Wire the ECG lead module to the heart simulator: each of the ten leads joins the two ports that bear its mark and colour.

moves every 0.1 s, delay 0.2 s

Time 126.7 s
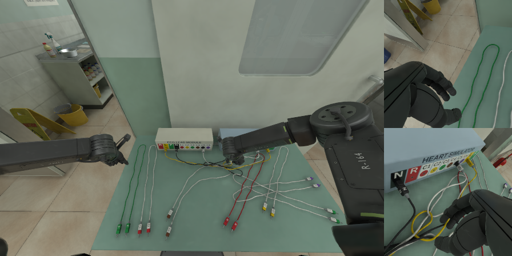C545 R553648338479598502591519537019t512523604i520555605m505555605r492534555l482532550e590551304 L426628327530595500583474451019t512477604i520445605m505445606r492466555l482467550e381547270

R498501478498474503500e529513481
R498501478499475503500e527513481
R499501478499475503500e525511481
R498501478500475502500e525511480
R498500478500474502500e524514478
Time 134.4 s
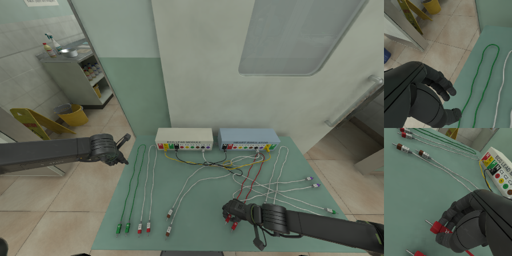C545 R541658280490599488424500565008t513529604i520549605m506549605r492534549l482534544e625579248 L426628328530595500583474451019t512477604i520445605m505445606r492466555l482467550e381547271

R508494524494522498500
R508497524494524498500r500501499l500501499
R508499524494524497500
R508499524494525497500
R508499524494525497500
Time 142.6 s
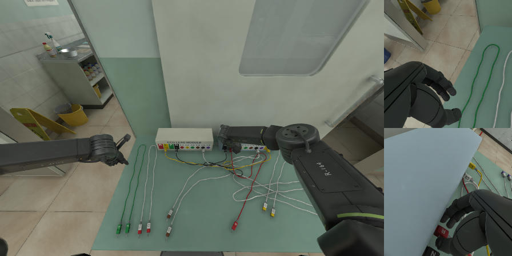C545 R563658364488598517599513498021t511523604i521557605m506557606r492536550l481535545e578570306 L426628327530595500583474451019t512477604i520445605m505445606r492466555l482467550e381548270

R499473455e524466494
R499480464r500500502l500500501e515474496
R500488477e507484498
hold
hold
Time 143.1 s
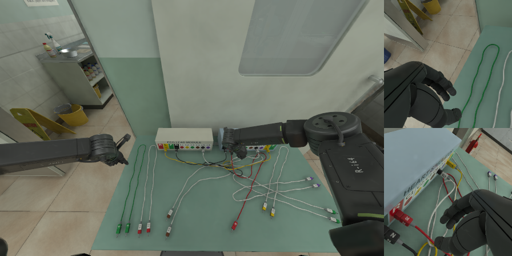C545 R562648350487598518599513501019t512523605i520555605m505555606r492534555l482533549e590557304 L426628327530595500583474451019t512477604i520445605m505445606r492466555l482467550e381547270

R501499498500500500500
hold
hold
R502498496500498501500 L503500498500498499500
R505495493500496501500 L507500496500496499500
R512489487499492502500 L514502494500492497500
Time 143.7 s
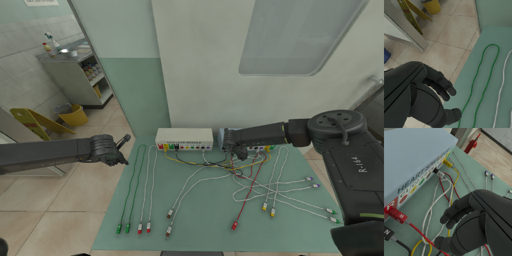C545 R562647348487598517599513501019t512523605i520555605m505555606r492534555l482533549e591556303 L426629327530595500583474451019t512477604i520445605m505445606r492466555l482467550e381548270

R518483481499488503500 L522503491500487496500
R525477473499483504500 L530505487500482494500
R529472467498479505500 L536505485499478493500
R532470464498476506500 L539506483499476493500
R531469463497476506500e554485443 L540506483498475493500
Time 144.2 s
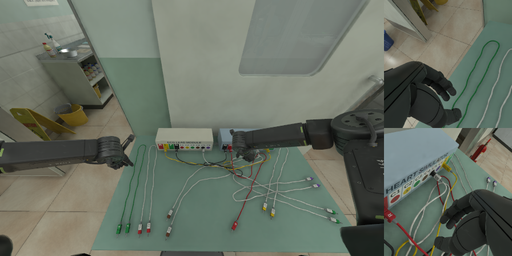C545 R568642342482597514598516514019t512523605i520555605m505555606r492534555l482533549e599551298 L433630325534594505588470464019t512477604i520445605m505445606r492466555l482467550e383548274

R528472466497478506500e550494439 L540507483498475493500e522504533
R524475470498480505500e543504440 L539507484497476493500e528499533
R518481477498485504500e531506452 L540506484496476494500e530495535
R513487484499489502500e520507465 L540506484496475494500e535494536
L540506484495474495500e535495534
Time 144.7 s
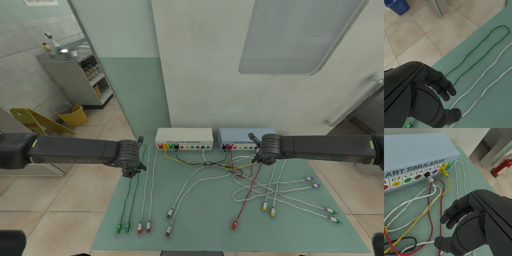C545 R578630329472596504588524541019t512523605i520555605m505555606r492534555l482533549e619545277 L448632319540591515592461494019t512477604i520445605m505445606r492466555l482467550e390549285

R503496495 L539507484495474495500e537495532
L538507485494475495500e536499528
L538507485494475496500
L538506484493475496500
L539506484493475496500e534507520
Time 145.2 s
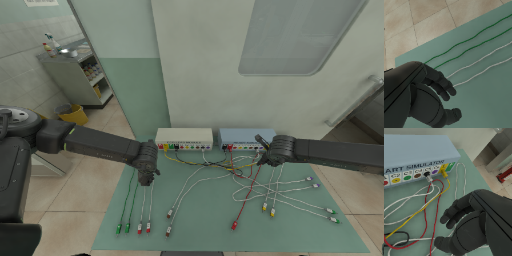C545 R580628326470595501584526547019t512523605i520555605m505555606r492534555l482533549e624547268 L463635314539589523585456527019t512477604i520445605m505445606r492466555l482467550e403548298

L539506484493475497500e535505519
L539506484493475497500e536504519
L539506485492476498500e533510515
L539505485492476498500
L539506485492476498500
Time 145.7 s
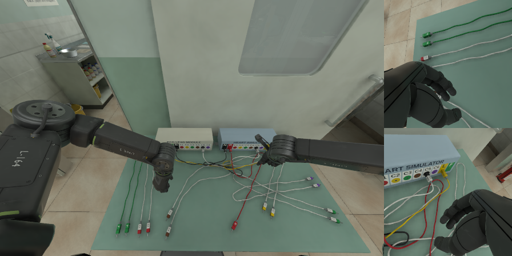C545 R580628326470595501584526547019t512523605i520555605m505555606r492534555l482533549e624547268 L478637308534590527569457558019t512477604i520445605m505445606r492466555l482467550e417550306

L538506485492475499500
L538506485492475499500
L539506485491475500500
L539506485491475500500
L539505485491475500500
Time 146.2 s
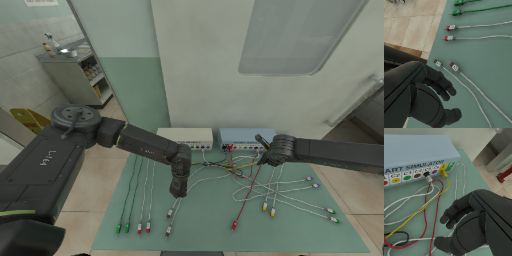C545 R580628326470595501584526547019t512523605i520555605m505555606r492534555l482533549e624547268 L493640303526593527546464581019t512477604i520445605m505445606r492466555l482467550e428556310

L538505486492476500500
L537505486492476501500
L537506486492476501500e524522499
L537506486491476502500
L537506486491475502500
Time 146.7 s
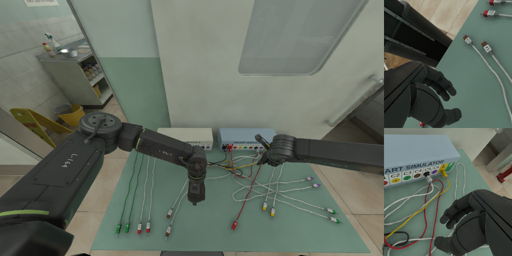C545 R580628326470595501584526547019t512523605i520555605m505555606r492534555l482533549e624547268 L507642297516596523516474595019t512477604i520445605m505445606r492466555l482467550e439563311

L537505487491475502500
L536505487492475502500
L536505487492476503500
L535505487492476503500
L535506487492476503500
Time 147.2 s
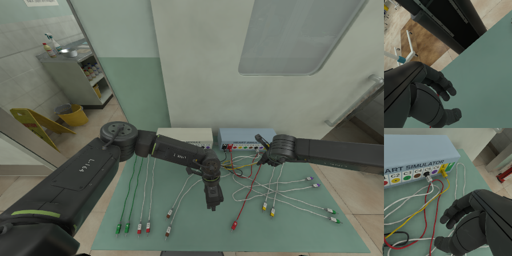C545 R580628326470595501584526547019t512523605i520555605m505555606r492534555l482533549e624547268 L522645292506599515485486598019t512477604i520445605m505445606r492466555l482467550e448571310

L535505487492476503500
L535505487492476504500e521523489
L535505488492476504500e519528486
L534505488492476504500e517532483
L534506488492475504500e517533481
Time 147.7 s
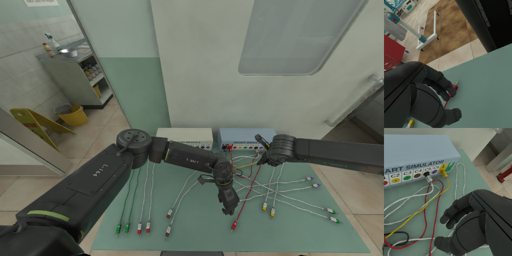C545 R580628326470595501584526547019t512523605i520555605m505555606r492534555l482533549e624547268 L535647287497600505455494589019t512477604i520445605m505445606r492466555l482467550e458577308

L533506488493475504500e517533479
L530509487493477504500e516532478
L526513487494479504500e515531477
L519517488495484503500e511530477
L512520489497488502500e507528478
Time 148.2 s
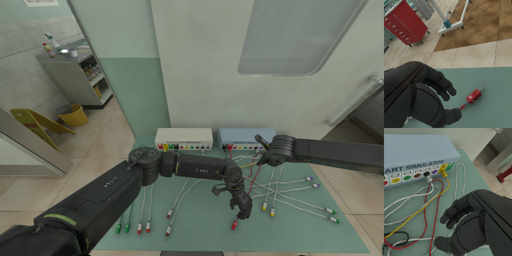C545 R580628326470595501584526547019t512523605i520555605m505555606r492534555l482533549e623547268 L548650283491599493429499571019t512477604i520445605m505445606r492466555l482467550e464589301

L505519491
L500516494
L498510496
hold
hold
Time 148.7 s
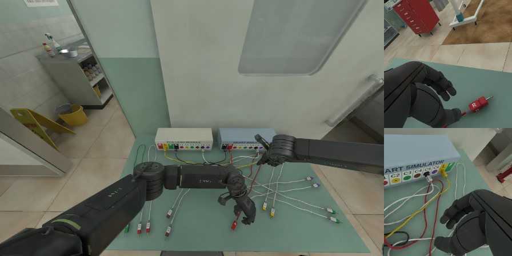C545 R580628326470595501584526547019t512523605i520555605m505555606r492534555l482533549e623547268 L552657279490599488421500561019t512477604i520445605m505445606r492466555l482467550e467599293

hold
L499500499
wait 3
L498499499
hold
hold
L498500499
hold
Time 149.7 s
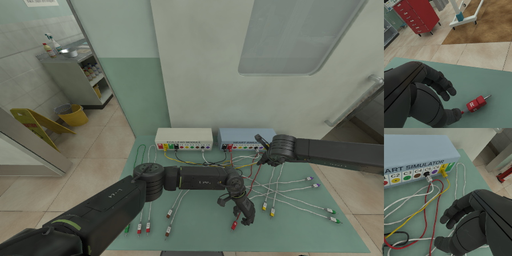C545 R580628326470595501584526547019t512523605i520555605m505555606r492534555l482533549e623547268 L552658279490599488421500561019t512477604i520445605m505445606r492466555l482467550e467599293

hold
L497502496
L494506493500501500500e497509493
L491513489500502500500e494515487
L488519486500504499500e494518485
L490522487
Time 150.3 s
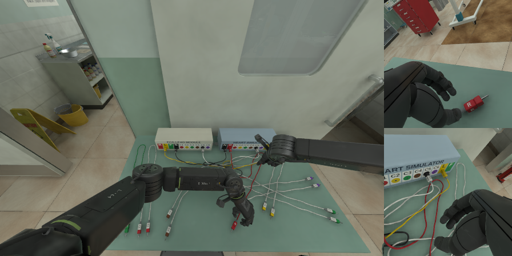C545 R580628326470595501584526547019t512523605i520555605m505555606r492534555l482533549e623547268 L551659278490599488421500561019t512477604i520445605m505445606r492466555l482467550e466600293

L492522490
L495517494500501500500
L497512497
hold
L499503499
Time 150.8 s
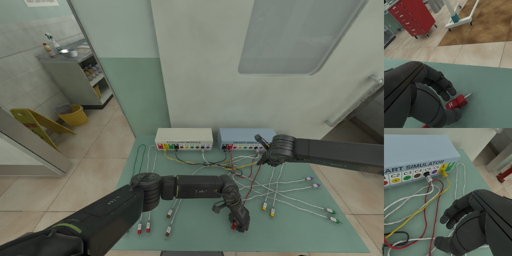C545 R580628326470595501584526547019t512523605i520555605m505555606r492534555l482533549e623547268 L548667275490599488423500564019t512477604i520445605m505445606r492466555l482467550e464606288

hold
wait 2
Lt500496500i500504500m500505500
hold
Lt500496500i500504500m500505500
Lt500496500i500505500m500505500
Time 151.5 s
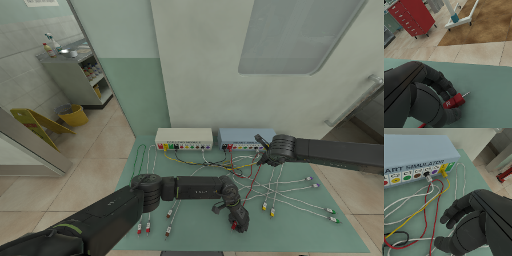C545 R580628326470595501584526547019t512523605i520555605m505555606r492534555l482533549e623547268 L548668274490599488423500564015t512475604i520447605m506447605r492466555l482467550e465606288

Lt500501500i500505500m500505500
Lt501500500i500502500m500501500
Lt501492498i499502499m499502499l500500499
Lt502484495i499503498m499504497r500500497l500500498
Lt502480493i498506497m499507496
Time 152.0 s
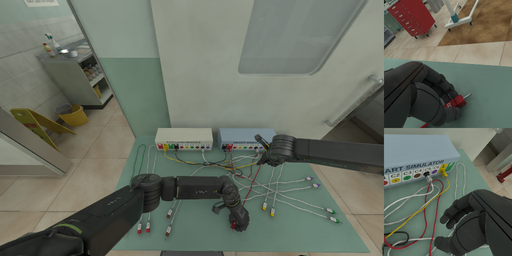C545 R580628326470595501584526547019t512523605i520555605m505555606r492534555l482533549e623547268 L548668274490599488423500564010t513474605i520451605m506451605r492466555l482467550e465606288

Li498508497l501500498
Li498509497m500509496r500500498l501500498
Lt501484494r500500498
Lr500500498l500500498
Lm499508497r500500498l500500498
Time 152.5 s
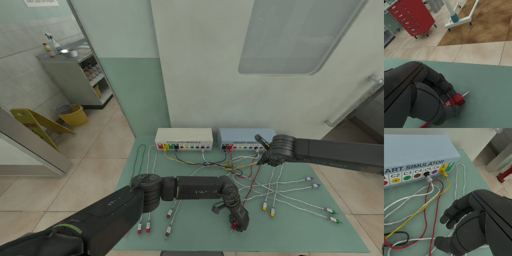C545 R580628326470595501584526547019t512523605i520555605m505555606r492534555l482533549e623547268 L548668274490599488423500564008t513471604i519450605m505451605r492466552l483467547e465606287

L499498499
L499494499t501483494r500500498l500500498
L500486500
L501476502
L499468505500502500500r500499499l500499499
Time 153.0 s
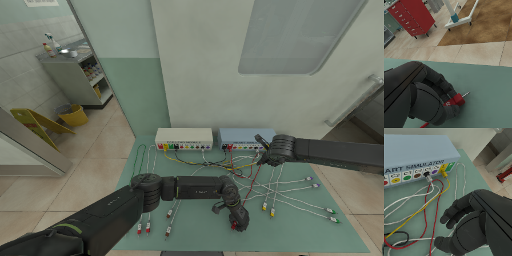C545 R580628326470595501584526547019t512523605i520555605m505555606r492534555l482533549e623547268 L548667274490599488423500564008t512471604i519451605m505451605r492466549l482467545e465606288

L494463508500504500500
L486466512500507500500
L477474514500510500500
L468484517500513501500r499499499l500499499e482486516
L462492517500515501500e480481519
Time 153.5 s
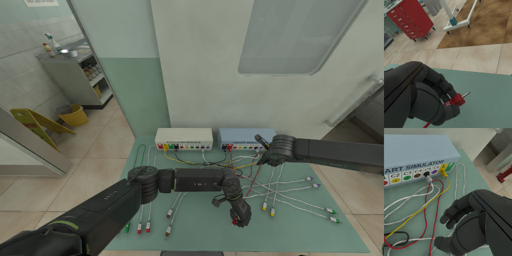C545 R580628326470595501584526547019t512523605i520555605m505555606r492534555l482533549e623547268 L546656277490599488426500567008t512471604i519451605m505451605r492465548l482466543e462602292

L458496519500516501500e480475522
L457498518499517500500e480474520
L457499519499517500500e481473519
L457499519500517500500e482471518
L456499519500517500500e483472517
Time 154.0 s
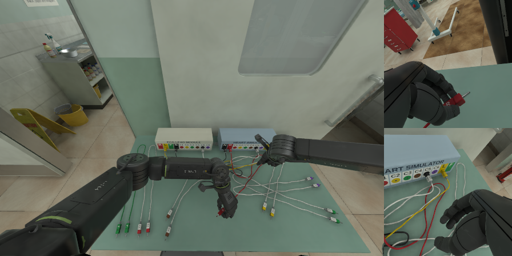C545 R580628326470595501584526547019t512523605i520555605m505555606r492534555l482533549e624547268 L531653285487599491441500581008t512471604i519451605m505451605r491465547l482465543e455595299

L456499519500517500500e484472515
L456499519500517501500t500484494m500509496r500499500e486471514
L457498519500517501500e486472512
L457499519500517501500e488473511
L457499519500517500500e487474509
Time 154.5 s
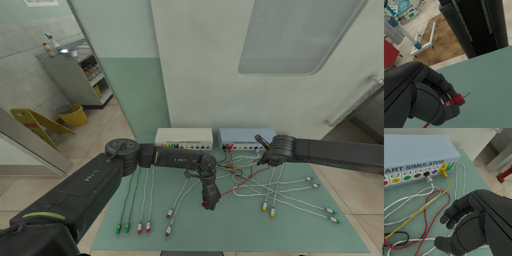C545 R580628326470595501584526547019t512523605i520555605m505555606r492534555l482533549e624547268 L515653292486599494460500592008t512471604i519451605m505451605r491464547l482465543e447584306

L456499519500516500500e488476508
L456498518500516500500e491475508
L456499518500516501500
L456499519500517501500
L457499519500517501500e492480504
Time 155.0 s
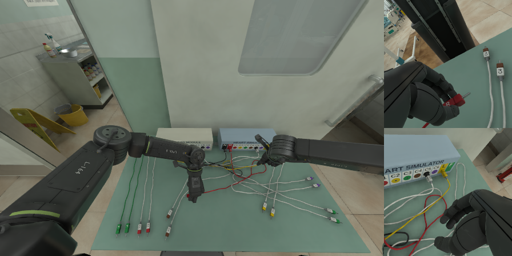C545 R580628326470595501584526547019t512523605i520555605m505555606r492534555l482533549e624547268 L499652300485599497482500598008t511471604i519451605m505451605r491464547l482465542e442574309

L457499519500517501500e496476505
L457498518500517500500e496475505
L457498518500517500500e493479503
L456498518500517500500e495480503
L455499519500517501500e492484501
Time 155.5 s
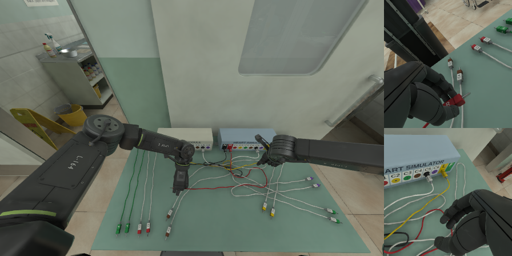C545 R580628326470595501584526547019t512523605i520555605m505555606r492534555l482533549e624547268 L482652308485599501504500600008t511471604i519451605m505451605r491464547l482465542e439565311

L455499519500517501500e491486500
L456499519500517501500
L457499518500517500500
L457499519500517500500
L458499518500517500500
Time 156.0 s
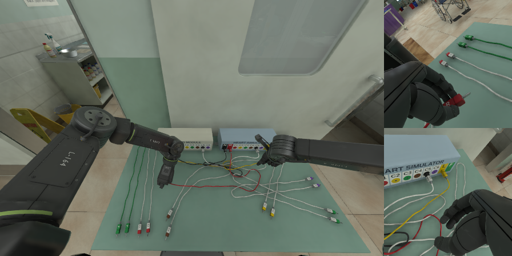C545 R580628325470595501584526547019t512523605i520555605m505555606r492534555l482533549e624547268 L466652316485599504527500596008t511471604i519451605m505451605r491464547l482465542e435559311

L462499518501518500500
L469499517501519500500
L478499517502521500500
L487499516502523499500
L494499516503524499500
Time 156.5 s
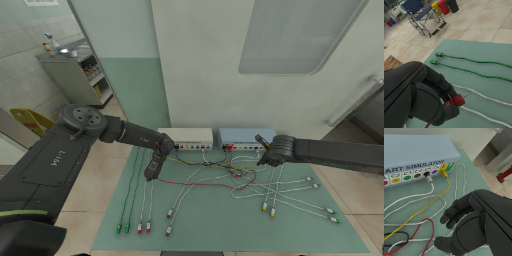C545 R580628325470595501584526547019t512523605i520555605m505555606r492534555l482533549e624547268 L452652323487599508548500587008t511471604i519451605m505451605r491464547l482465542e429557310

L499499515503525499500
L501499515503525498500
L502500515502526498500
L502500515502526498500t502484494i499508497m499510495
L502500516502526498500
